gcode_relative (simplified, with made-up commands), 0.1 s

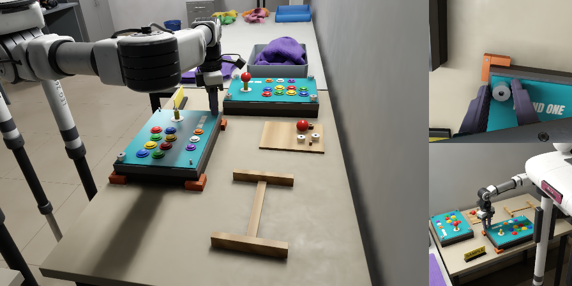R 558 301 69, 1 -1 -100, 49 -87 1, 29. Base. Camera 881 -501 480, -32 79 -52, 94 34 -7

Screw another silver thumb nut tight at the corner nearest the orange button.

G91 G1 X0.0 Y0.0 Z0.0 A0.1 B-0.1 C12.1 S28.7
